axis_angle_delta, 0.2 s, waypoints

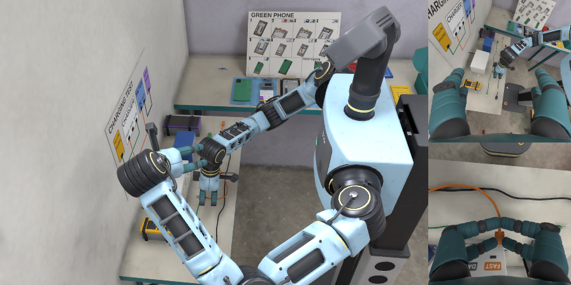R 442 -53 48, 10 5 -99, -8 100 4, 0, tips 19 -5 108, 19 6 108, -19 11 109, -19 -11 109. L 475 132 427, -3 -75 -66, -96 -15 22, 112, tips 19 66 131, 19 -66 131, -19 -66 131, -19 66 131. Base. Camera 277 731 1077, 12 -71 -69, -99 -12 -5

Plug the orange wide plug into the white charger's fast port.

right position: 1.8 -0.6 -0.3; rotation: -0.36 0.74 -0.57 6.5; thumb: 0.0 0.5 -0.4; index: 0.0 -0.8 -0.6; middle: 0.0 -0.9 -0.7; ring: 0.0 0.9 -0.7
left position: 0.0 0.0 0.0; ring: 0.0 0.0 0.0
